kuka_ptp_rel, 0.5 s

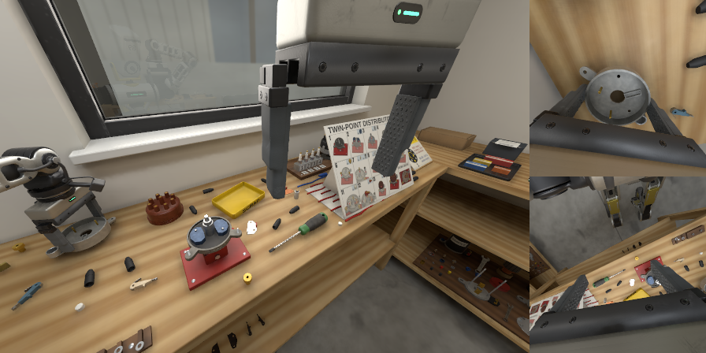R joints 153 42 -100 116 -34 99 -105, 245 -136 331, 0 0 -100, 0 100 0, 110. L joints 93 31 -107 41 -77 82 -94, 601 337 36, 0 0 -100, -97 22 0, 100. Torso joints 376. Base. Head -18 31. Camera 126 -27 412, 82 -26 -51, -31 -95 0

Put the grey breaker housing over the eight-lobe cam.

R: PTP_REL {A1 -0.12, A2 0.01, A3 -0.08, A4 0.14, A5 -0.13, A6 -0.16, A7 0.00}
L: PTP_REL {A1 7.94, A2 5.60, A3 -3.54, A4 13.35, A5 1.96, A6 1.78, A7 25.18}
L: GRIP(89.7)
SET_torso({t1 1.1})
